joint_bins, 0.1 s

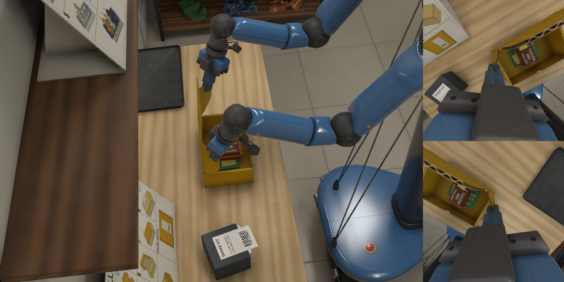R joints -6 29 87 9 -96 -32, 655 -115 196, 31 20 -93, 65 -76 6, 2. L joints 0 29 87 12 -97 -38, 657 169 195, 31 -20 -93, -66 -75 -5, 2. Torso joints 786. Base. Camera 660 1222 1580, 0 -62 -78, -99 10 -8

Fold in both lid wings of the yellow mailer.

124 121 137 121 133 149 0 123 121 137 120 134 147 0 128 128 128 128
